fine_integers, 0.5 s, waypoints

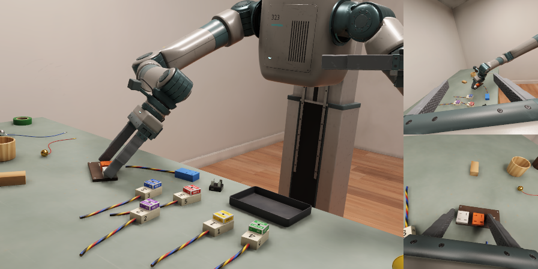R 759 -35 28, 59 -24 -77, -38 -92 0, 91. L 507 390 317, 50 -86 -7, -87 -49 -9, 128. Camera 1268 854 376, -66 -71 -25, -74 67 5
75873,-3486,2832,27814,-5511,10112,9100,50728,38966,31694,16246,-10365,15951,12800

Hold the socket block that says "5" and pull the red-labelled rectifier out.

75968,-3496,2821,27803,-5503,10107,3369,50754,38942,31688,16247,-10379,15955,12800
